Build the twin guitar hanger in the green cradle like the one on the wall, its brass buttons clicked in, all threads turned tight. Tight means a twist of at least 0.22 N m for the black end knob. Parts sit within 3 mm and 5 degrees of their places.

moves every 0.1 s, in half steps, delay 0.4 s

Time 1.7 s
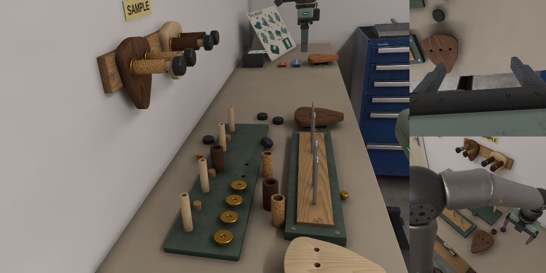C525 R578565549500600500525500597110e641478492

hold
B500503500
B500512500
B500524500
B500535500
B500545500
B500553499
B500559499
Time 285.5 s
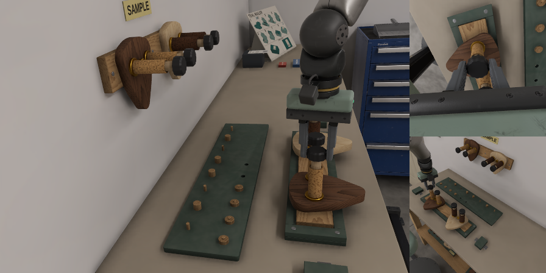C525 R545586399499600500420500560037e608472433

R500502500500614498500
R500502500498614500500
R500502500498616500500e502496482
R500502500498616500500
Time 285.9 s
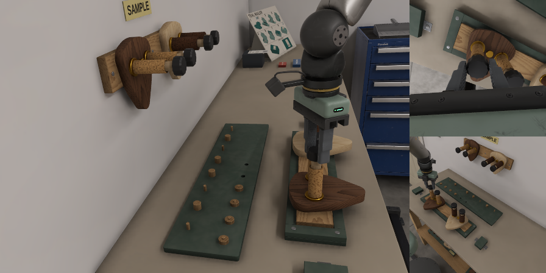C525 R545586399499600500495500600037e609469425

R500502500498614500500
R500502500498614500500
R500502500500616500500
R500502500500614500500
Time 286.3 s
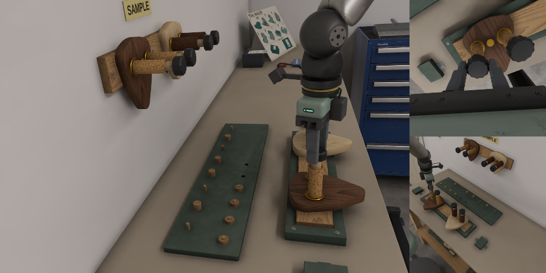C525 R545586399500600500566500575037e610468421

R500502500500614500500
R500502500500610500500e502498494
R500502500500590500500
R500502500500566500500
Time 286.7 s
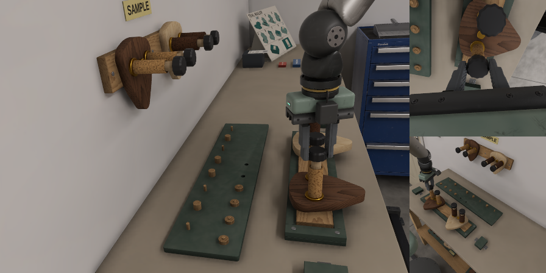C525 R545586399500600500599500485037e611468415

R500502500500536500500
hold
hold
R500502500500478500510
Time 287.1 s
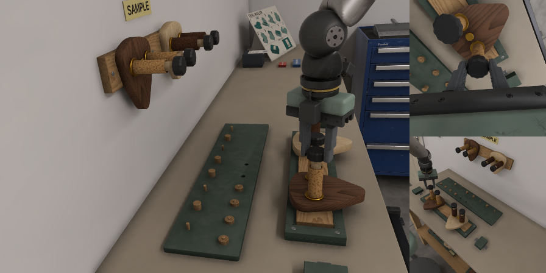C525 R545586399500600500563500422037e611467414

R500502500500452500500
R500500500500422500500
R500500500500398500500
R500500500500386500500
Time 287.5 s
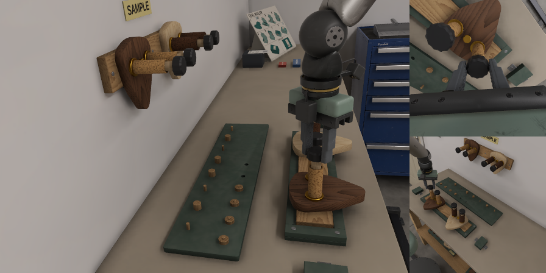C525 R545586399500600500554500416037e611467414

R500500500500384500500
R500500500500386500500e498502522
R500500500500386500500
R500500502500386500500
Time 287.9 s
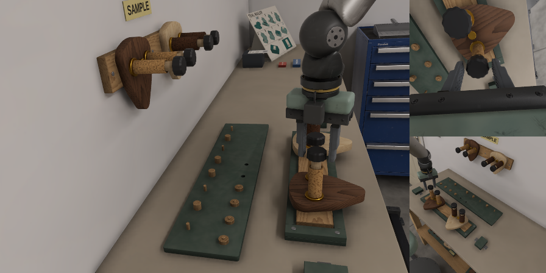C525 R545586399500600500590500457047e611468415

R500500500500386500500
R500500500500384500500
R500500500500384500500e494506530
R500500500500386500500
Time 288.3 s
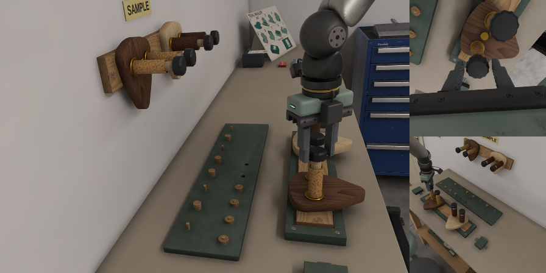C525 R545586399500600500585500552047e610468420

R500500500500386500500
R500500498500386500500
R500500500500386500500e489514540
R500502502500386500500
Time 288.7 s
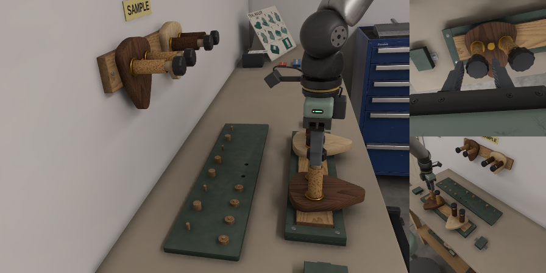C525 R545586399500600500513500599047e609469426

R500500500500386500500
R500500498500386500500e485524552
R500500500500386500500
R500500502500386500500
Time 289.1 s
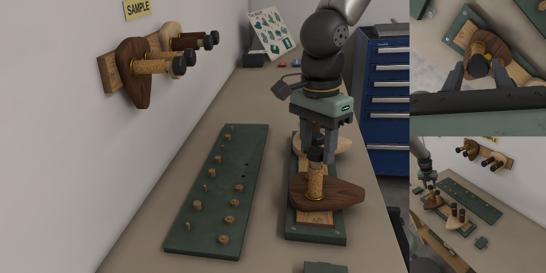C525 R545586399500600500432500573047e607472434

R500500500500386500500e481538562
R500502500500386500500
R500502500500386500500
R500500498500386500500
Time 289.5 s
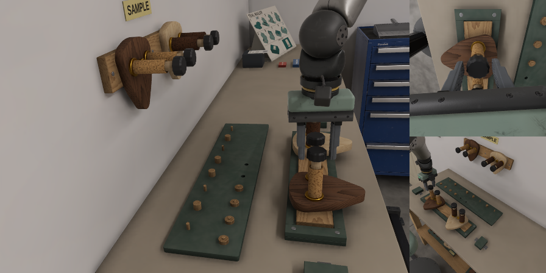C525 R545586399500600500400500494047e604478446

R500500500500386500500e477554558
R500500502500386500500
R500500500500390500500
R500502500500410500500
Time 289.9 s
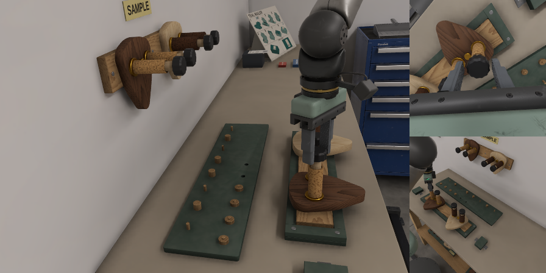C525 R545586399500600500441500419047e599488459

R500502500500438500483
R500500500500486500500
R500500500500534500500
R500500500500576500500e514466478
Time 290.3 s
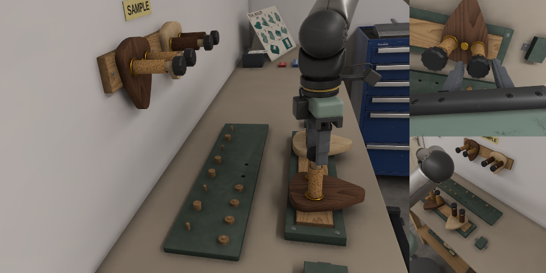C525 R545586399500600500521500402047e595499469

R500500500500602500491
R500500500500612500500
R500500500500614500500
R500500500500616500500
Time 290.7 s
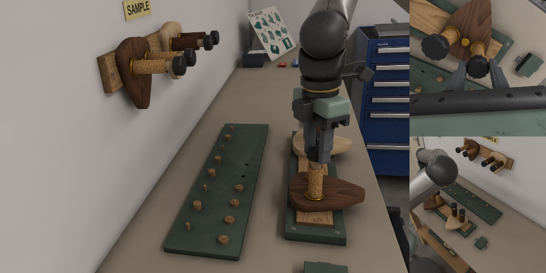C525 R545586399500600500519500402037e596496467

R500500500500614500500e523454444
R500500502500614500500
R500500502500614500500
R500500502502614500500
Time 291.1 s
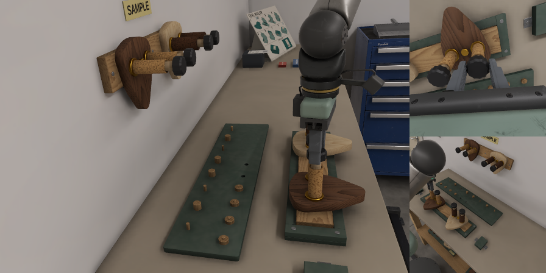C525 R545587399500600500447500415037e599487459

R500500502502614500500e515470444
R500500502502616500500
R500500502500614500500
R500500502500614498500
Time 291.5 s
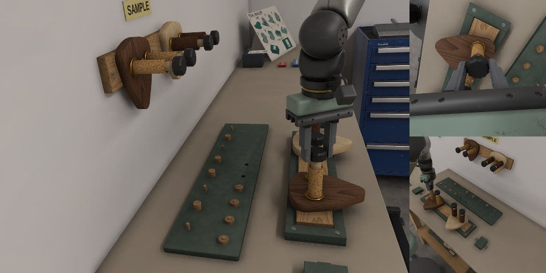C525 R545587399500600499401500487037e604478446

R500500502500614498500
R502500500500614498500e506490466
R502500500500614498500
R502500500500616498500
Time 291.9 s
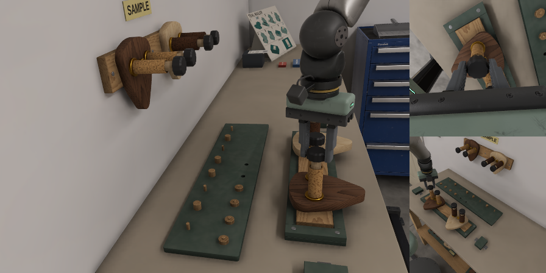C525 R545587399500600500434500575037e608471431

R502500500500616498500
R500500500500614500500
R500500500500614500500e502498484
R500500500500614500500
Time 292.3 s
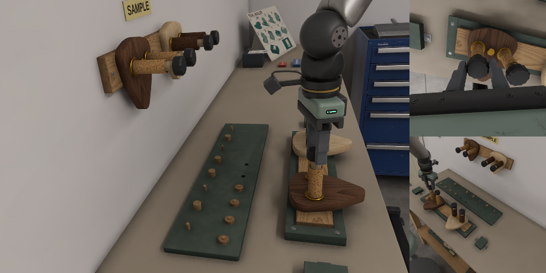C525 R545587399500600500517500599037e609469423

R500500500500614500500
R500500500500614500500
R500500500500614500500
R500500500500614500500
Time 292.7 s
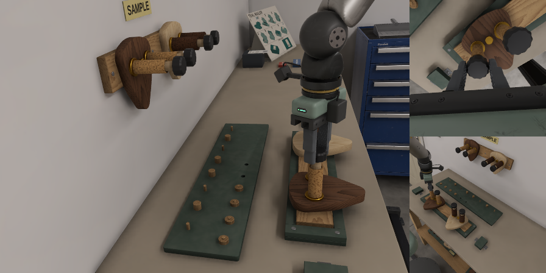C525 R545587399500600500587500550037e610468419

R500500500500610500500
R500500500500592500500
R500500500500566500500
R500500500500536500500
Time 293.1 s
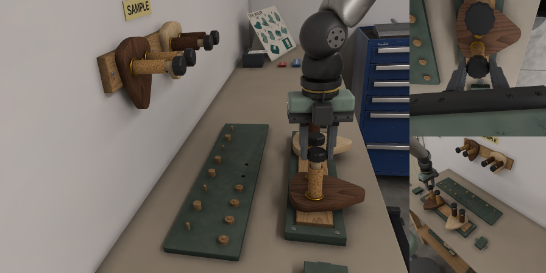C525 R545587399500600500594500466037e611468415

hold
hold
R500500500500478500510
R500500500500452500500e498500514
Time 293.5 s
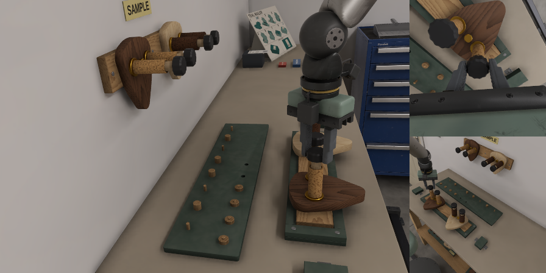C525 R545587399500600500557500418037e611468413

R500500500500424500500
R500500502500400500500
R500500500500388500500
R500500500500386500500
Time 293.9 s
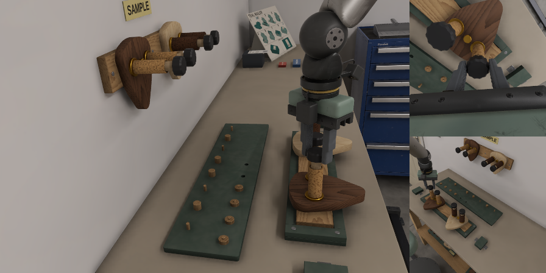C525 R545587399500600500565500424047e611468414

R500500500500386500500
R500500500500386500500
R500500500500386500500e496504524
R500500500500386498500
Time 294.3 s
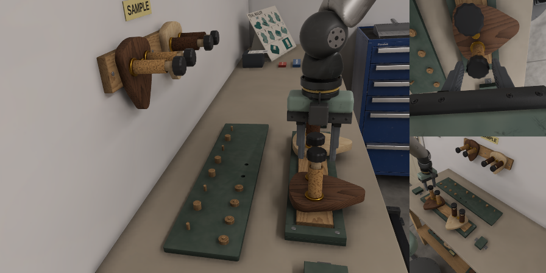C525 R545587399500600500599500490047e610468417

R500500500500386498500
R500500500500388500500
R500500500500388500500
R500500500500390500500e494508532
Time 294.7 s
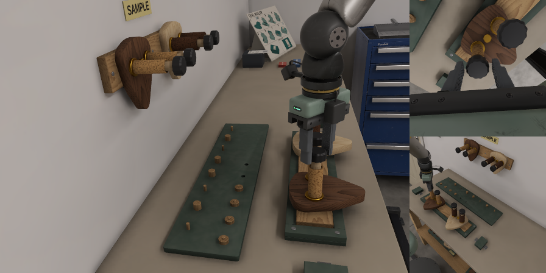C525 R545587399500600500572500570047e610468421

R500500500500410500500
R500500500500438500483
R500500498500486500500
R500500500500534500500
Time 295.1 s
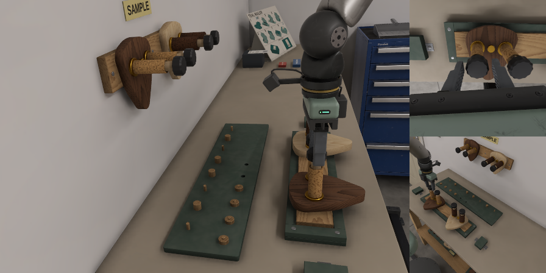C525 R545587399500600500493500600047e608470427

R500500500500574500500
R500500500500598500500
R500500500500608500490
R500500500500608500500e504496480
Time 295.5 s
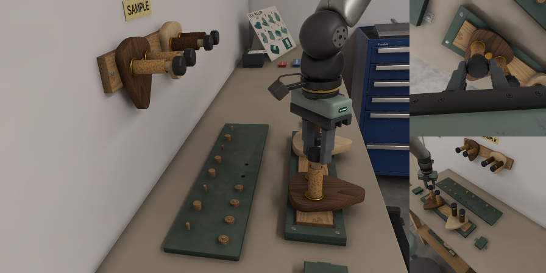C525 R545587399500600500464500593037e608470428

R500502500500608500500
R500502502500610500500
R500502502500610500500
R500500502500612500500
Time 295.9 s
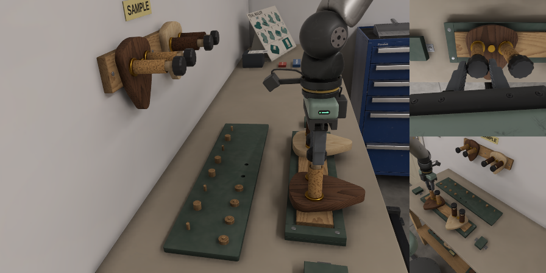C525 R545587399500600500537500593037e609469422

R500500500500612500500
R500500500500608500500
R500500500500594500500
R500500500500570500500
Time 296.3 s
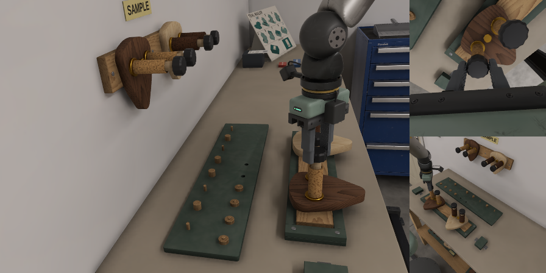C525 R545587399500600500593500537037e610468418

R500500500500538500500
R500500500
R500500500500506500500
hold
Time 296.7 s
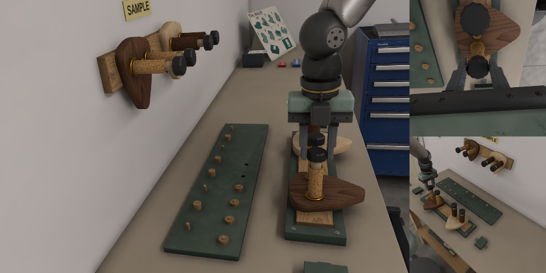C525 R545587399500600500594500466037e611468415

R500500500500508500500
R500500500500530500500
R500500500500550500500e500500502
R500500500500538500500
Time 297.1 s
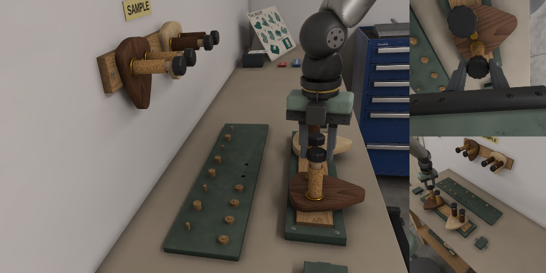C525 R545587399500600500590500457037e611468414

R500500500500516500500
hold
hold
R498500500500504500513
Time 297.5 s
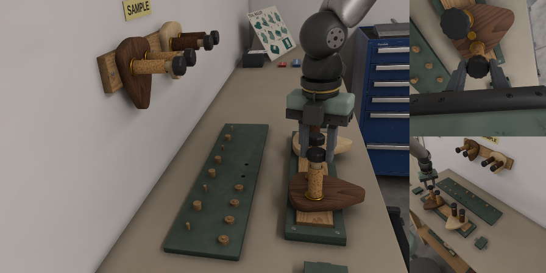C525 R545587399500600500579500438038e611468415

hold
R500500500500502500500
hold
hold
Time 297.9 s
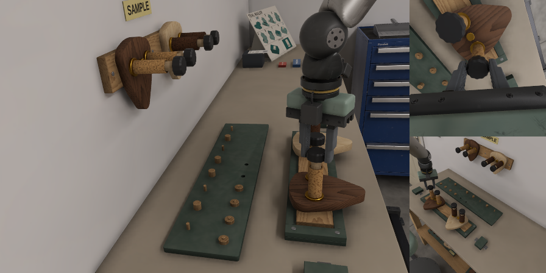C525 R545587399500600500577500436045e611468415

hold
R500480500
R502458500
R510434496
R518418494
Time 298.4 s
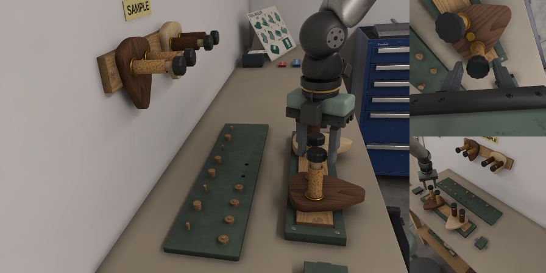C525 R545587399500600500576500435050e611468414

R528418492
R534428490
R528448492
R518468496
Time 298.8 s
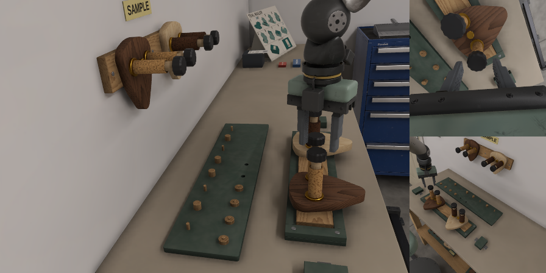C525 R547576398500600500576500435050e622464412

R508486498
hold
hold
hold
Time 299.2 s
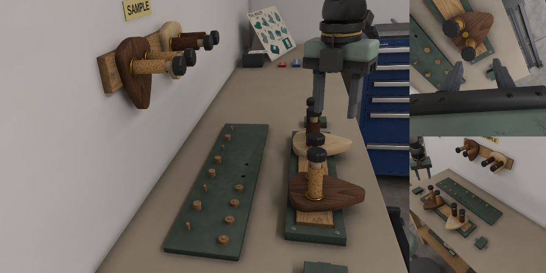C525 R553562397500600500576500435050e634463408

hold
hold
hold
hold
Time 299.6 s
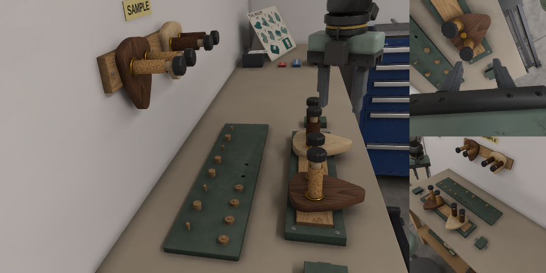C525 R554561397500600500576500435050e634463408

hold
hold
hold
hold
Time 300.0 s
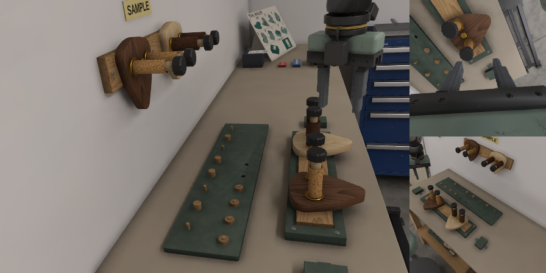C525 R554561397500600500576500435050e634463408

hold
hold
hold
hold
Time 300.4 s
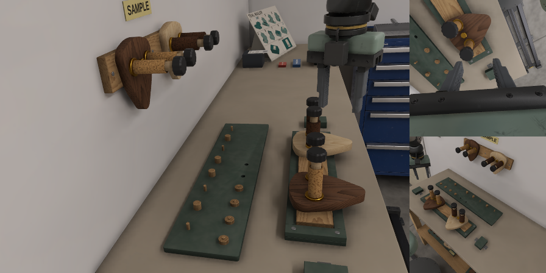C525 R554561397500600500576500435050e634463408

done
